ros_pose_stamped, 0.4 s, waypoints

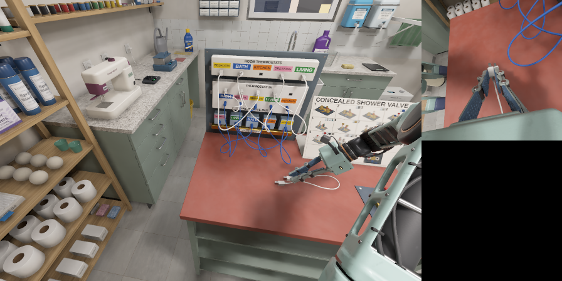R 504 -108 75, -4 66 -75, 100 3 -3, 16. Base. Camera 3 150 637, 76 13 -64, 17 -99 0
pose: {position: {x: 0.5041, y: -0.1077, z: 0.0750}, orientation: {x: -0.655, y: -0.667, z: -0.237, w: 0.263}}
gripper: {position: 0.0159}
base: {forward: 0.0000, left: 0.0000, turn_left: 0.000}

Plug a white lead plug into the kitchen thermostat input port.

pose: {position: {x: 0.5423, y: -0.1181, z: 0.1513}, orientation: {x: -0.730, y: -0.474, z: -0.266, w: 0.414}}
gripper: {position: 0.0000}
base: {forward: 0.0003, left: 0.0000, turn_left: 0.000}
